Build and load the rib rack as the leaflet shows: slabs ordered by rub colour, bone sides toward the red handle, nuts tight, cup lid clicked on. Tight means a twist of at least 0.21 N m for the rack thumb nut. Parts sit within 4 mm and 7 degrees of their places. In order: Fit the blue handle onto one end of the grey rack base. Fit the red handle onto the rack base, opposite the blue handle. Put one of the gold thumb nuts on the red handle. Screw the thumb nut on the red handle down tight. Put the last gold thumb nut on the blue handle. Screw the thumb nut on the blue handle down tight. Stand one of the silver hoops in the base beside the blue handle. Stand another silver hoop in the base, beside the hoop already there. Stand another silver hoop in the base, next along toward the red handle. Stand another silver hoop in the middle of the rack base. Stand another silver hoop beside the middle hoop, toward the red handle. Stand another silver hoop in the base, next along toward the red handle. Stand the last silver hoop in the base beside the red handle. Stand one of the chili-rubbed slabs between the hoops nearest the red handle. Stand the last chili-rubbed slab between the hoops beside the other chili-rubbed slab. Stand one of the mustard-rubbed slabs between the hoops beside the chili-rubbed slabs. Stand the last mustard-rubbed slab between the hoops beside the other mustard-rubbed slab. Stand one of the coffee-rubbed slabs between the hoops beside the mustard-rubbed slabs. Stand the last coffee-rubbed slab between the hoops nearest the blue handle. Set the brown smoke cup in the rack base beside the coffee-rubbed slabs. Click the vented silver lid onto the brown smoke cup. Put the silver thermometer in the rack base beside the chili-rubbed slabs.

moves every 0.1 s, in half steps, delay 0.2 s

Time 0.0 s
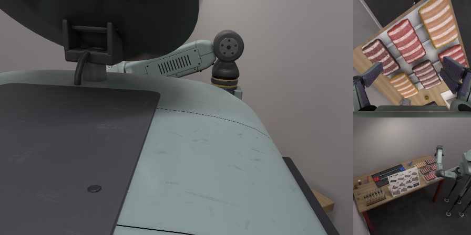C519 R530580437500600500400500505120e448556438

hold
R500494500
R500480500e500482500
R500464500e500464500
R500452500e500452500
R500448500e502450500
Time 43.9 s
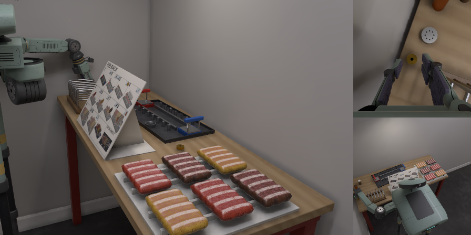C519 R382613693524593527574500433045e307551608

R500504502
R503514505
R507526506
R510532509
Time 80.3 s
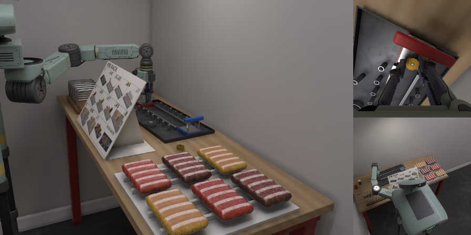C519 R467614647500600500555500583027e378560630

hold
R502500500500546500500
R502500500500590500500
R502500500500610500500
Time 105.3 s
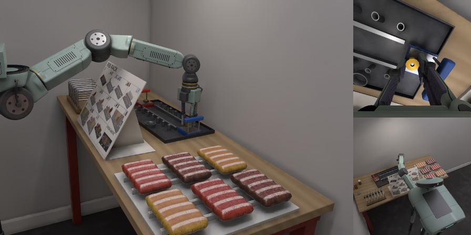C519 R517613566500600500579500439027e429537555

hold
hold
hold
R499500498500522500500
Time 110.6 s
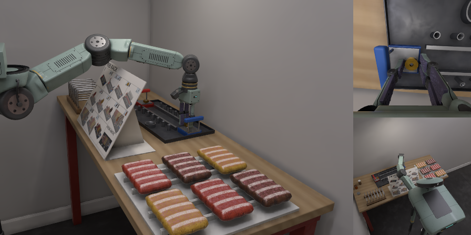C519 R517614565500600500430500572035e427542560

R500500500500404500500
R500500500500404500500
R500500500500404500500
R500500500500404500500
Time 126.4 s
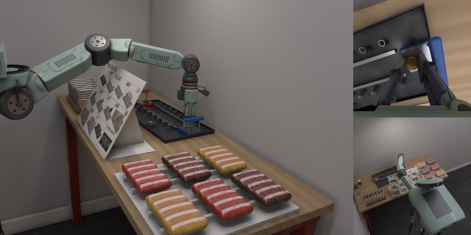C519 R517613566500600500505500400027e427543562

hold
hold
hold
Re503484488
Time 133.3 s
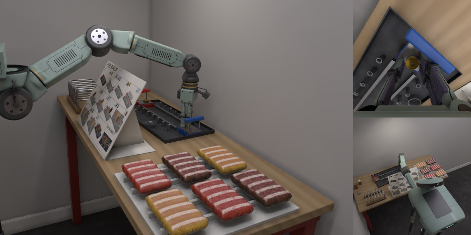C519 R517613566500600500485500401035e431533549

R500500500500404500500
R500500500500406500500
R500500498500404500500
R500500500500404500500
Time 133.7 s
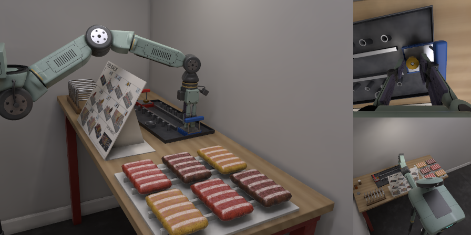C519 R517613566500600500552500415035e430532549

R500500500500406500500
R500500500500404500500
R500500500500402500500
R500500500500406500500
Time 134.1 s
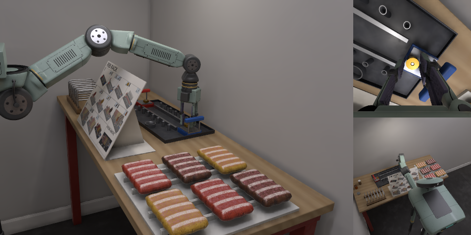C519 R517613565500600500595500469035e430532550

R500500500500404500500
R500500500500406500500
R500500500500404500500
R500500500498402500500
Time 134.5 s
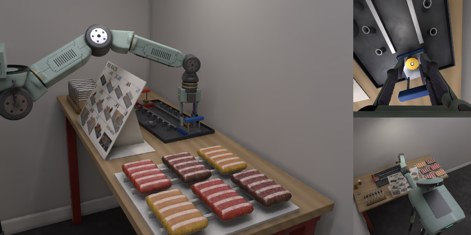C519 R517613565500600500593499537035e430532550

R500500500498408500487
R500502502500436500500
hold
hold
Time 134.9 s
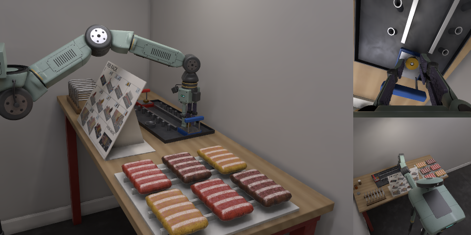C519 R517613566501600500554500584031e430532550

R501500502500500500500
hold
hold
R501500502500500500490
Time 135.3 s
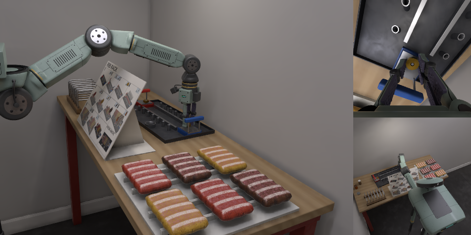C519 R517613565500600500552500585027e430533550

hold
hold
R501500502500516500500
R501500502500552500500
R501500502500584500500
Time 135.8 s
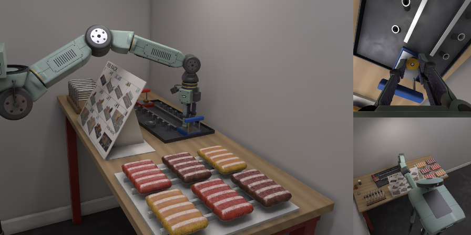C519 R517613565500600500552500585027e430533550

R501500502500598500500
R501500502500602500500
R500500502500602498500
R500500502500600498500
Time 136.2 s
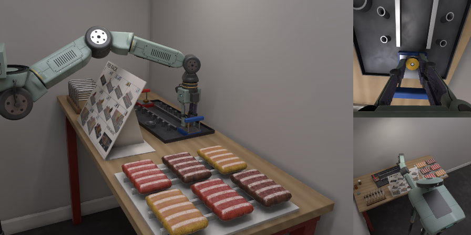C519 R517613566500600500594500533027e429535553

R500500500500598500500
R500500500500596500500
R500500500500596500500
R500500500500598500500
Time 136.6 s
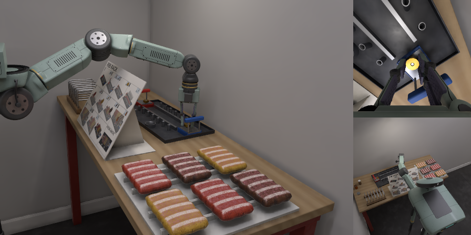C519 R517613566500600500593500462027e428538557

R500500500500600500500
R498500500500598500500
R498500500500598500500
R498500500500596500500
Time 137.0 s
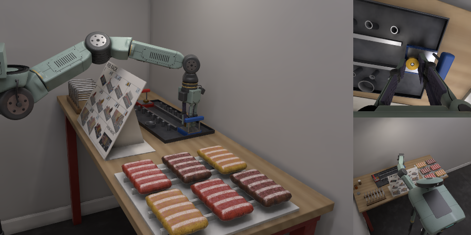C519 R517614566500600500552500415027e428541560

R498500500500592500500
R498500500500562502500
R498500501500524502500
hold
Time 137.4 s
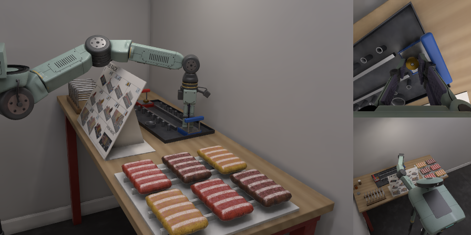C519 R518614566500600500485500401027e427544562

hold
hold
Re500484490
Re503470478
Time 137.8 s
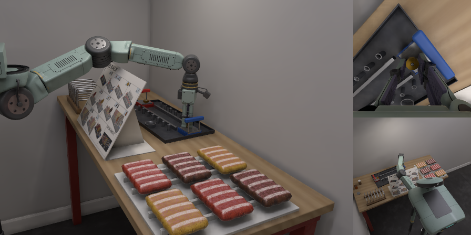C519 R518614566500600500483500402027e427545562

R498500500e505468472
Re505472472
Re508472469
Re507474471
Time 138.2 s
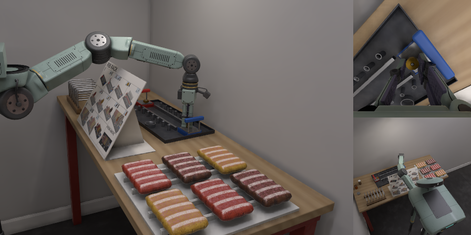C519 R518614566500600500483500402027e428539557

hold
hold
hold
R498500501500516500500
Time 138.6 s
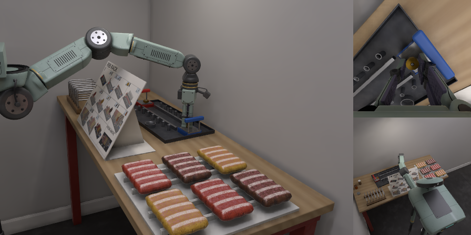C519 R518614566500600500483500401027e429535554

R498500501500552500500
R498500501500582500500
R498500501500592500500
R498500501500594500500
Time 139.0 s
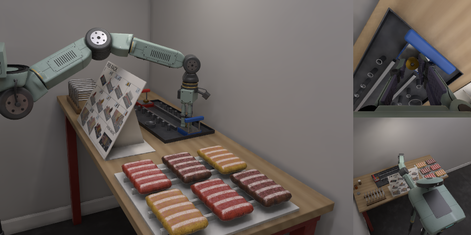C519 R518614565500600500451500413027e429537555

R498498501502594500500
R498498501502594500500
R498498501500594500500
R497498503500594500500
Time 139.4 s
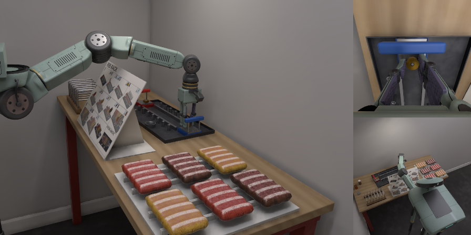C519 R518614565500600500404500471027e428540559

R497498503500594500500
R497498503500592500500
R497498503500594500500
R497498503500576500500
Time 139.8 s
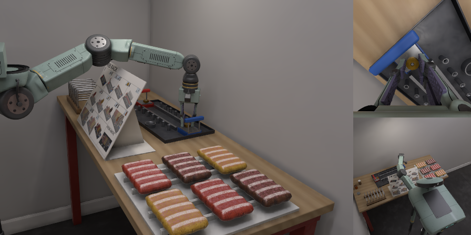C519 R518614565500600500405500531027e428543561

R499498504500540498500
hold
hold
R499498504500500500500
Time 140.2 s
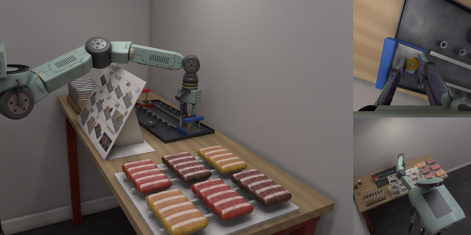C519 R517614565500600500422500562027e427545563

Re501482488
Re501468478
Re503464472
Re505468472
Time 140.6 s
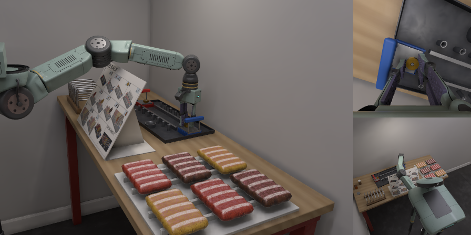C519 R517614565500600499422500563027e428542560

Re505470472
Re505472472
hold
hold
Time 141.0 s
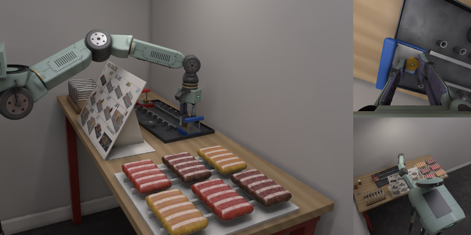C519 R517614565500600499422500563027e429536555

hold
R499498504502508499500
R499498504502530499500
R499498504502548500500
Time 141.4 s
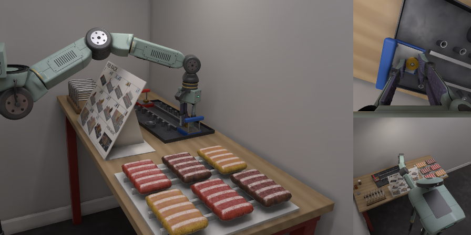C519 R517614565500600500424500565027e429536554

R499498504500554500500
R499498504500546500500
R499498504500524500500
hold
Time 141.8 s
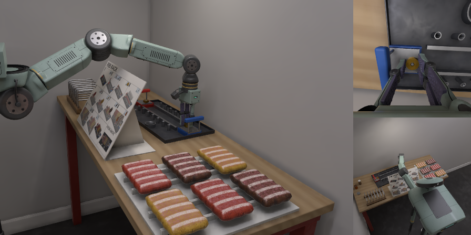C519 R517614565500600500451500587027e429537556

hold
R499498504500500500510
R499498504500500500508
hold
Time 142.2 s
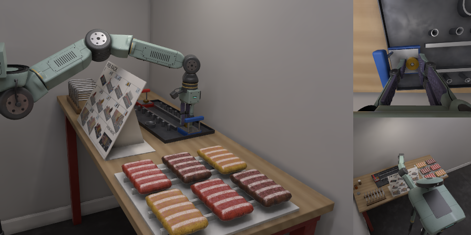C519 R517614565500600500454500589031e429537556

hold
R500500498500494500500
R500500498500464500500
R500500500502428500500
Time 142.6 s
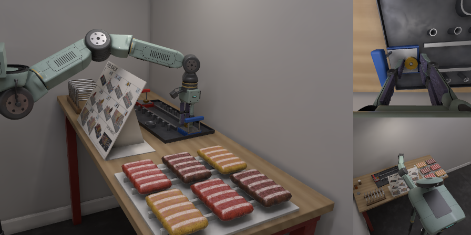C519 R517613566500600500450500586035e428537556

R500500500502410500500
R500500498500406500500
R500500500500404500500
R500500502500404500500
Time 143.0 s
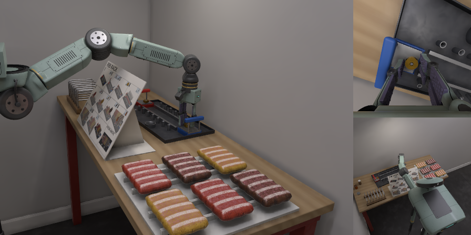C519 R517614565500600500411500546035e429536554

R500500500500404500500
R500500500500406500500
R500500500500404500500
R500500502500404500500
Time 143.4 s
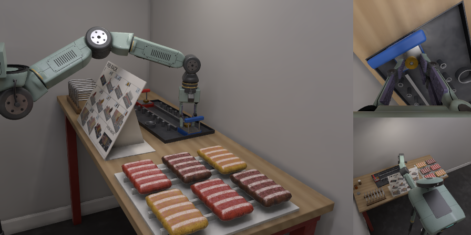C519 R517614565499600500402499478035e430534552

R502498500500404500500
R500498498500404500500
R500500500500406500500
R500502500500406500500
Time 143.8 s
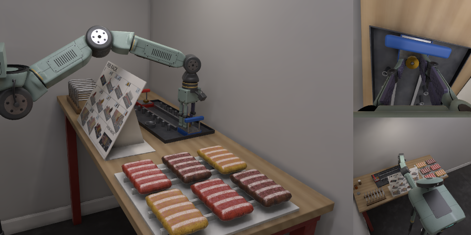C519 R517613566500600500440500420035e431533550

R500500500500404500500
R500500500500404500500
R500500500500404500500
R500500500500406500500
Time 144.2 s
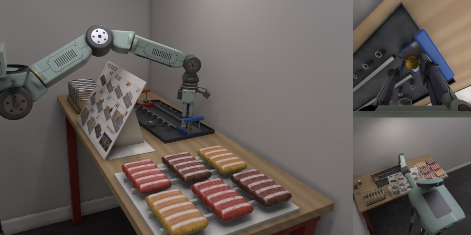C519 R517613566500600499506499400035e431532549

R500500500500406500500
R500500500500406500500
R500500500500404502500
R500500500500404502500
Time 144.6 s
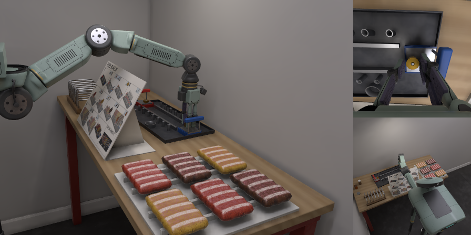C519 R517613566500600499568499427035e430532550

R500500498500406500500
R500500500500404500500
R500500500500402500500
R500500500500404500500
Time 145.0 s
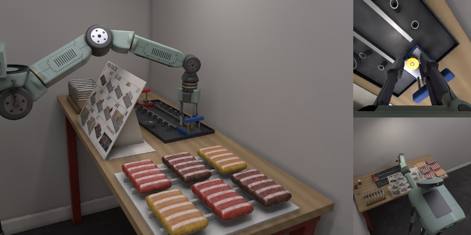C519 R517614566500600499600500497035e430532550

R500500500500404500500
R500500500500404500500
R500500500500406500500
R500500500500412500465
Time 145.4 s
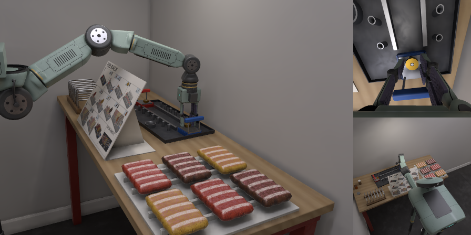C519 R517613566501600500583499556035e430532550

R500500500500444500500
R500502500
hold
hold
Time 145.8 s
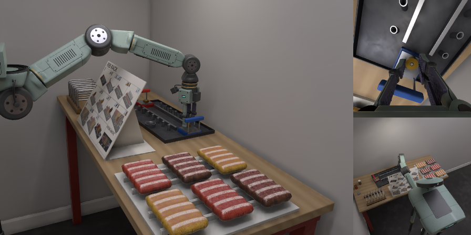C519 R517613565501600500553499585028e430532550

hold
hold
R500502502500520500500
R500502502500558500500
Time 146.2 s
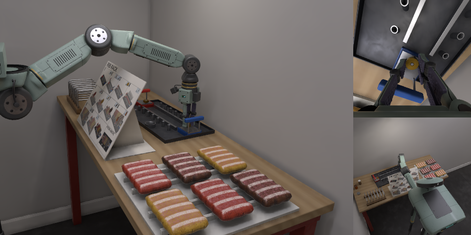C519 R517614566501600500553499585027e430532550

R500502502500586500500
R500502502500594500500
R500502502500596500500
R500502502500596500500
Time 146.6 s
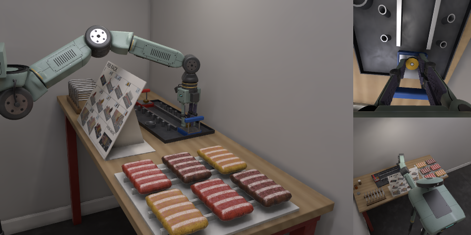C519 R517614566501600500593499538027e429534553

R500502502502596500500
R500500502502596500500
R498500501500596500500
R498500501500594500500
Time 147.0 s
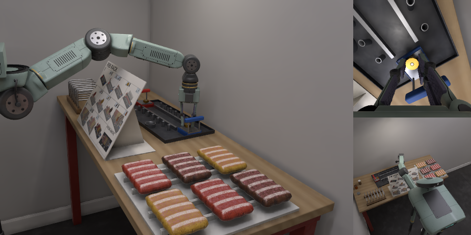C519 R517614566500600500597500477027e428537556

R498500501500596500500
R498500501500596500500
R498500501500596500500
R498500501500596500500
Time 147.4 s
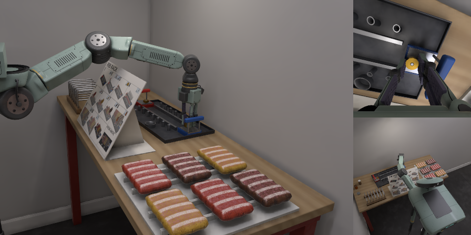C519 R518614566500600500552499415027e428541559

R498500501500592500500
R497500503500562500500
R497500503500528500500
hold
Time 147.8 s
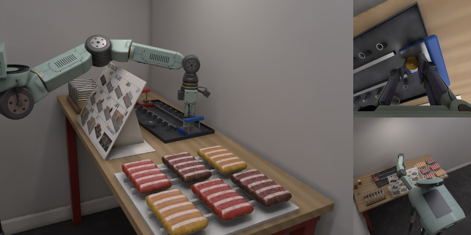C519 R518614565500600499503499400027e428544561

hold
hold
Re500486490
Re503472478
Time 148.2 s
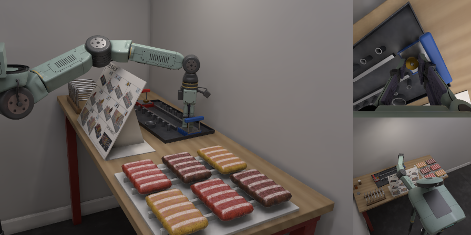C519 R518614565500600499500499400027e428544562

Re504468474
Re507470473
Re507472471
Re508476469
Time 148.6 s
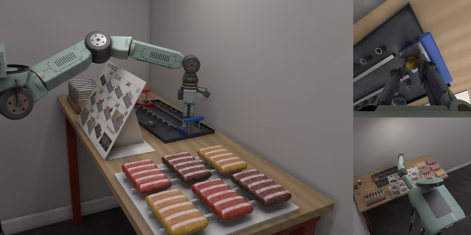C519 R518614565500600499500499400027e429538557

hold
hold
hold
R497500503502512500500
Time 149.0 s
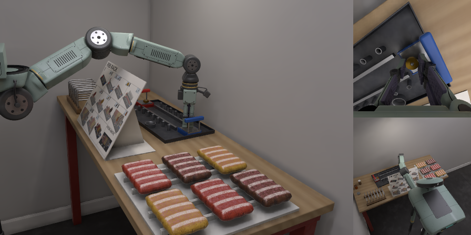C519 R518614565500600499500499400027e429535553

R497500503502548500500
R497500503502578500500
R497500503502590500500
R497500503502590500500
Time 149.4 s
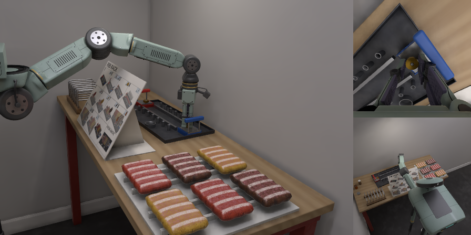C519 R518614565500600499461499408027e429536554

R497500503502592500500
R497500503502594499500
R497500503502592499500
R497500503502578499500
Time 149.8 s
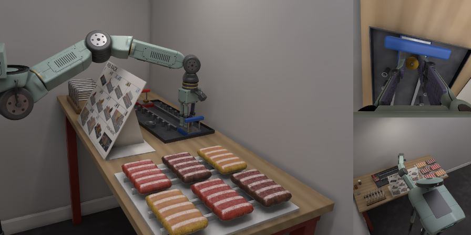C519 R517614565500600500412500452027e428539558

R499500504500544500500
hold
hold
hold
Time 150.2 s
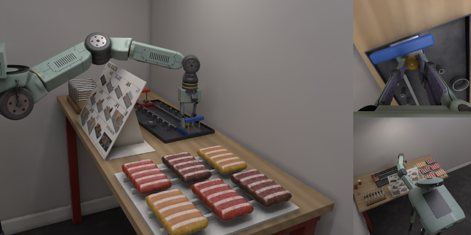C519 R517614565500600500402500479027e428541559

R499500504502508500500
R499500504502522500500
R499500504502528500500
R499500504502530500500
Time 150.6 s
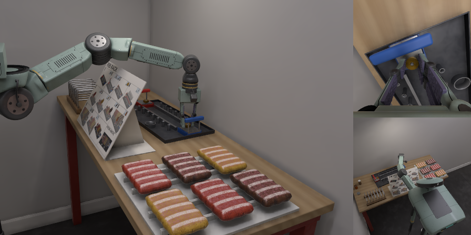C519 R517614565500600500401500487027e428541560

R499500504502530500500
R499500504502530500500
R499500504502530500500
R499500504500532500500
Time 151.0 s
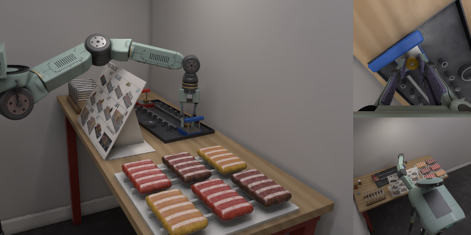C519 R517614565500600500400500509027e428542560

R499500504500532500500
R499500504502532500500
R499500504502530499500
R499500504500530498500
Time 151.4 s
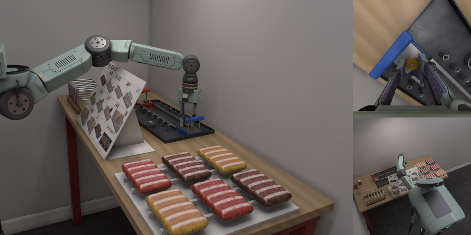C519 R517614565500600500405500532027e427544561

R499500504500520500500
R499500504500510500500
hold
hold
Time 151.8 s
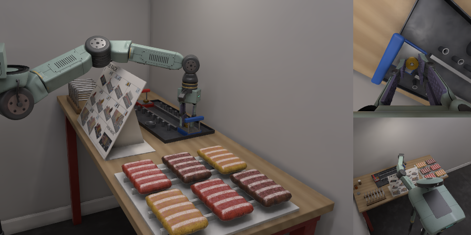C519 R517614565500600500411500545027e427544562

R500500500500500500500
hold
hold
hold
R500500500
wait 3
R500500500500500500510
R500500500500500500508
hold
hold
